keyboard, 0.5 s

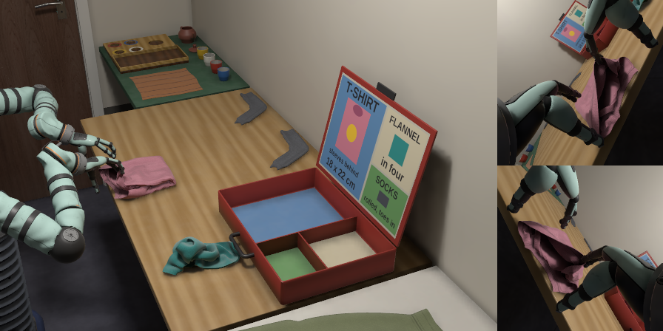R -440 1034 1668, 33 93 14, 68 -34 65, 78, tips 13 -6 105, 18 85 106, 3 85 106. L -488 1031 1789, 35 93 14, -94 35 -1, 78, tips 13 6 104, 18 -85 106, 3 -85 105. Base. Camera 1882, -1 51 86, 100 2 0

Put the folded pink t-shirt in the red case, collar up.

R> a22 f12 s10 k2 j5 x1 L> x1
